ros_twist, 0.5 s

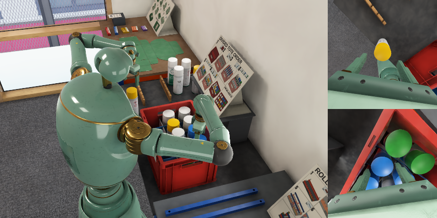R 432 -230 225, 1 1 -100, -88 -47 -1, 72. L 385 320 263, 1 1 -100, 25 -97 0, 85. Base. Camera -332 -957 1264, 46 61 -64, 80 -59 1

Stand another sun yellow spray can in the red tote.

right_twist: {linear: {x: 0.000, y: 0.002, z: -0.024}, angular: {x: -0.02, y: 0.00, z: 0.01}}
right_gripper: {position: 0.072}
left_twist: {linear: {x: 0.000, y: 0.000, z: 0.000}, angular: {x: 0.00, y: 0.00, z: 0.00}}
left_gripper: {position: 0.085}
cmd_vel: {linear: {x: 0.000, y: 0.000}, angular: {z: 0.000}}
